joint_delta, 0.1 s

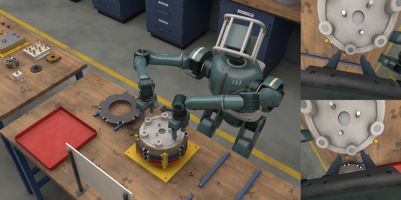R joints 100 52 -87 101 -81 100 141, 456 -247 217, -1 -1 -100, 100 -1 -1, 58. L joints 121 2 -115 79 -54 76 155, 458 -39 217, 0 1 -100, -100 0 0, 58. Torso joints 357. Base. Camera 1380 627 1490, -54 -50 -68, -65 76 -3

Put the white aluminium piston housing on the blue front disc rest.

R476492491505481473505500 L477480489488489479509500 B500500500
